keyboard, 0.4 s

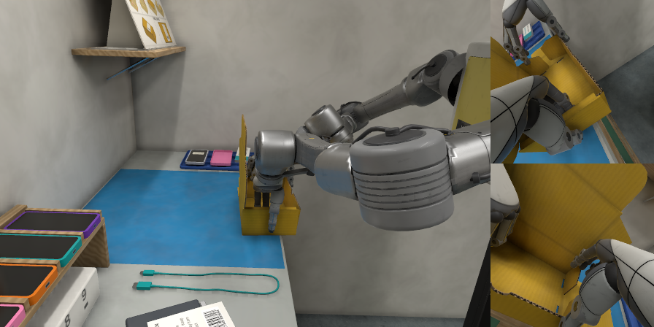R 90 398 958, -19 98 1, -98 -19 4, 103, tips 9 -9 134, 25 107 136, 6 114 133, -11 107 131. L 78 437 765, 1 99 -17, 5 -17 -98, 10, tips 16 -37 133, 25 -63 135, 7 -63 135, -11 -63 131. Base. Camera 1316, 1 34 94, 100 -3 0

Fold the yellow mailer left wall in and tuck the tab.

R> x23 thumb 0 3 1 index 0 -3 0 middle 0 -3 2 ring 0 -1 0 L> x1 index 0 -1 -1 middle 0 -1 0 ring 0 -1 0
